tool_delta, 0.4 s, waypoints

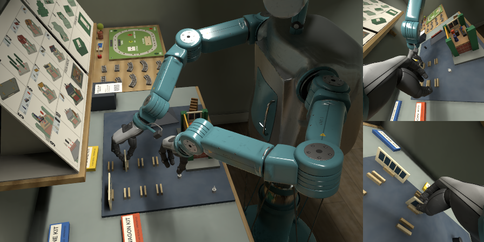R -200 859 956, -6 100 -1, -99 -7 -14, 1, tips 15 37 124, 21 53 126, 4 54 125. L -23 753 796, -4 100 4, 62 5 -78, 25, tips 15 -27 124, 21 -67 126, 4 -67 126. Base. Camera 915, 0 60 80, 100 1 0

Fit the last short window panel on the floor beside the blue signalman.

R501491461500501493499t502516494i499489496m500495498 L500500500500500500499t500500500i500500500m500500500
